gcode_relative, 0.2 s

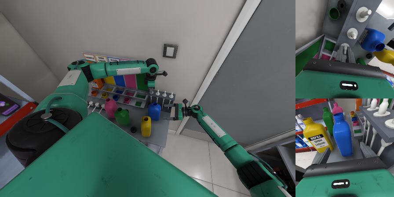R 531 162 106, -35 89 -31, 93 36 -1, 100. L 581 315 193, 1 0 -100, -84 -54 -1, 13. Base. Camera 121 44 738, 54 35 -76, 55 -84 0

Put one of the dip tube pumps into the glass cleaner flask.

T1 G91 G1 X-0.5 Y1.0 Z-0.1
T2 G91 G1 X-0.3 Y-0.1 Z0.3 A0.0 B0.0 C0.0 S9.2
